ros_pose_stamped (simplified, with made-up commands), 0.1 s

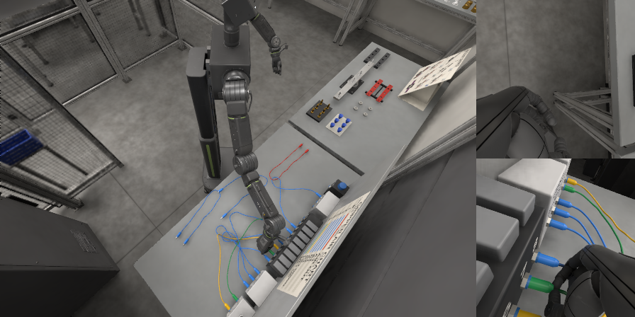R 233 -755 51, 38 -13 -91, -80 -55 -26, 0, tips 13 33 90, 16 44 92, 5 38 53, -8 36 47, -18 35 43. L 371 346 136, 9 -93 -35, -30 -36 88, 9, tips 14 -24 90, 15 -55 91, 6 -36 62, -8 -34 55, -18 -33 50. Base. Camera 61 -844 1160, 2 46 -89, 100 0 2
right_pose: {position: {x: 0.2328, y: -0.7550, z: 0.0515}, orientation: {x: -0.857, y: 0.473, z: -0.203, w: 0.037}}
right_gripper: {position: 0.0000}
right_thumb: {thumb_x: 0.0133, thumb_y: 0.0328, thumb_z: 0.0904}
right_index: {index_x: 0.0158, index_y: 0.0443, index_z: 0.0918}
right_middle: {middle_x: 0.0053, middle_y: 0.0376, middle_z: 0.0525}
right_ring: {ring_x: -0.0082, ring_y: 0.0360, ring_z: 0.0470}
right_little: {little_x: -0.0181, little_y: 0.0348, little_z: 0.0425}
left_pose: {position: {x: 0.3715, y: 0.3463, z: 0.1355}, orientation: {x: 0.817, y: -0.099, z: 0.121, w: 0.555}}
left_gripper: {position: 0.0094}
left_thumb: {thumb_x: 0.0145, thumb_y: -0.0238, thumb_z: 0.0905}
left_index: {index_x: 0.0148, index_y: -0.0553, index_z: 0.0911}
left_middle: {middle_x: 0.0057, middle_y: -0.0364, middle_z: 0.0621}
left_ring: {ring_x: -0.0084, ring_y: -0.0338, ring_z: 0.0554}
left_little: {little_x: -0.0181, little_y: -0.0328, little_z: 0.0500}
base: {forward: 0.0000, left: 0.0000, turn_left: 0.000}

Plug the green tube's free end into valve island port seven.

right_pose: {position: {x: 0.2341, y: -0.7554, z: 0.0521}, orientation: {x: -0.858, y: 0.471, z: -0.204, w: 0.036}}
right_thumb: {thumb_x: 0.0153, thumb_y: 0.0363, thumb_z: 0.0874}
right_index: {index_x: 0.0173, index_y: 0.0393, index_z: 0.0883}
right_middle: {middle_x: 0.0052, middle_y: 0.0376, middle_z: 0.0545}
right_ring: {ring_x: -0.0083, ring_y: 0.0354, ring_z: 0.0475}
right_little: {little_x: -0.0178, little_y: 0.0348, little_z: 0.0429}
left_pose: {position: {x: 0.3728, y: 0.3452, z: 0.1355}, orientation: {x: 0.818, y: -0.099, z: 0.121, w: 0.554}}
left_gripper: {position: 0.0097}
left_thumb: {thumb_x: 0.0145, thumb_y: -0.0241, thumb_z: 0.0902}
left_index: {index_x: 0.0148, index_y: -0.0554, index_z: 0.0912}
left_middle: {middle_x: 0.0057, middle_y: -0.0364, middle_z: 0.0622}
left_ring: {ring_x: -0.0085, ring_y: -0.0338, ring_z: 0.0558}
left_little: {little_x: -0.0177, little_y: -0.0329, little_z: 0.0496}
